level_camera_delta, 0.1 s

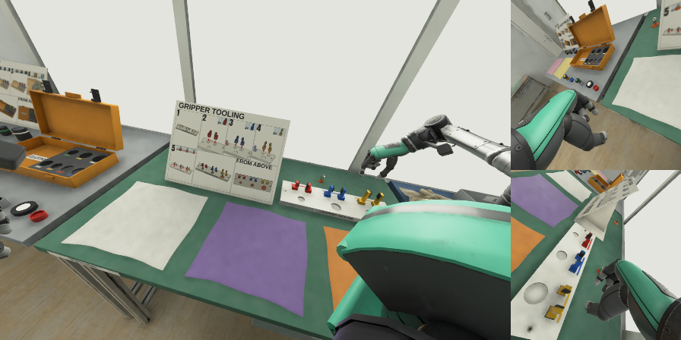R 460 334 491, 3 100 -1, -94 3 33, 21, tips 15 22 125, 15 72 126, 7 43 74, -10 40 66, -21 39 59. L -374 288 154, 0 100 -1, 70 0 -71, 22, tips 15 -21 125, 15 -72 126, 7 -43 74, -10 -40 66, -21 -39 60. Base. Head -40 29. Camera 1274, 6 58 81, 99 -11 0

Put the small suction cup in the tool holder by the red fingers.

R470509526501509502501t500500500i500500500m500500500l500500500 L500500500500500500499t500500500i500500500m499499499r500500499l500500500 B500500500
